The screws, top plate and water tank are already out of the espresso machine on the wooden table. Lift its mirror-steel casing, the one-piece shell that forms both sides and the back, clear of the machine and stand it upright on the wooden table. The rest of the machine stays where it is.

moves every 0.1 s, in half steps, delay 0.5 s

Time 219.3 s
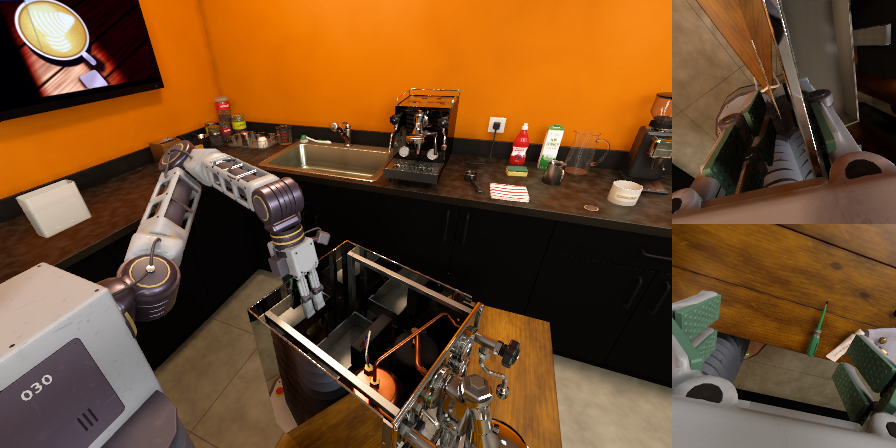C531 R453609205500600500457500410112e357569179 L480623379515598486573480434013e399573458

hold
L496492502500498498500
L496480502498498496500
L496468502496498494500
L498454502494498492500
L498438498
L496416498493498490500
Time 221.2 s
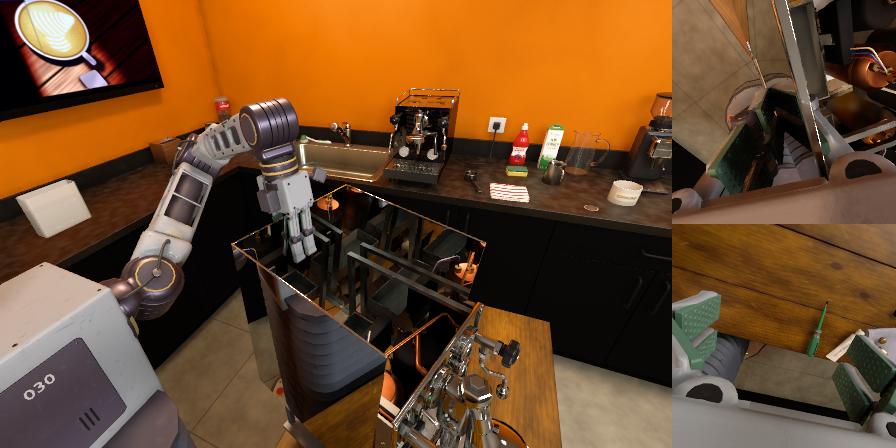C531 R453609205500600500457500410112e356569179 L479583380512599489573484433013e410564454

L496462498e494506506
Le495514510
hold
hold
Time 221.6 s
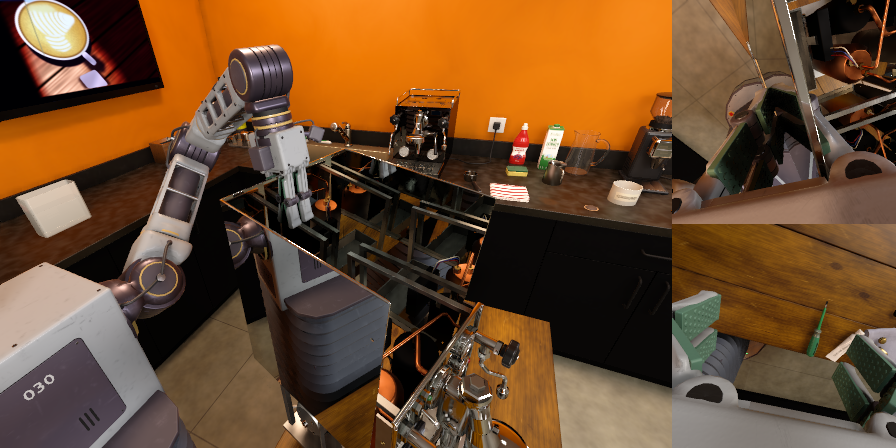C531 R453609205500600500457500410112e356569179 L479566380513598488573482434013e410557450

hold
hold
L494480496
L492480494
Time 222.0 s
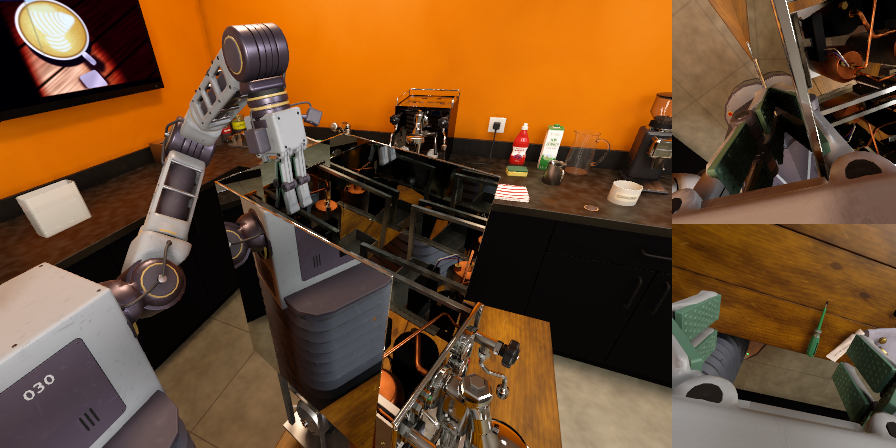C531 R453609205500600500457500410112e356569179 L480562380513598488573482434013e410555449

hold
hold
hold
hold
R494494498 L494476500
